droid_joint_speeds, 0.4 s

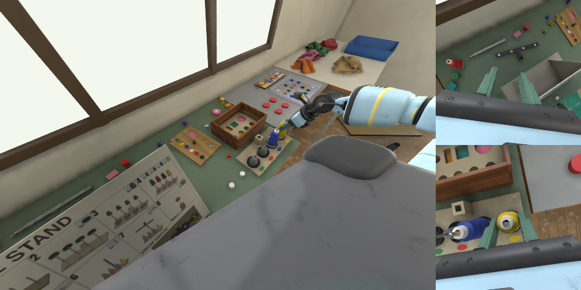R joints 87 93 -89 96 -82 39 -19, 444 -573 883, 48 13 -87, 27 -96 1, 39. L joints 122 86 -77 130 -85 79 21, 416 345 1124, 46 -21 -86, -43 -90 0, 42. Torso joints 452. Base. Head -30 50. Camera 153 -39 1362, 56 -32 -77, -50 -87 0

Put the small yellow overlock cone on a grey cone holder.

[-0.01, -0.01, -0.01, -0.01, 0.00, -0.02, -0.01, 1.00, 0.00, 0.00, 0.00, 0.00, 0.00, 0.00, 0.00, 0.61, 0.000, 0.000, 0.000, 0.000, 0.00, 0.00]
